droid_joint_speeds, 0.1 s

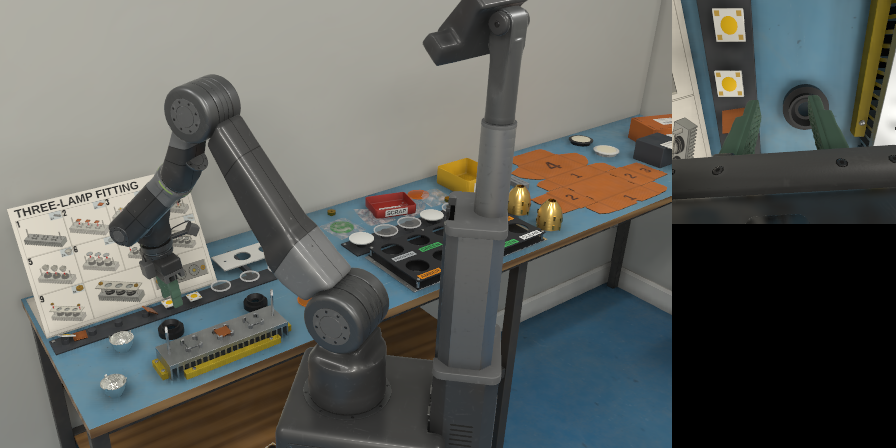R joints 18 47 87 -8 50 -62, 507 -237 74, -9 -8 -99, -76 65 2, 44. Torso joints 469. Base. Camera -124 1055 975, 17 -87 -46, -98 -19 -1

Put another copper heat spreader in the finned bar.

[0.29, 0.30, -0.63, 0.82, 0.13, -0.95, 0.60, 0.000, 0.000, 0.000, 0.00]
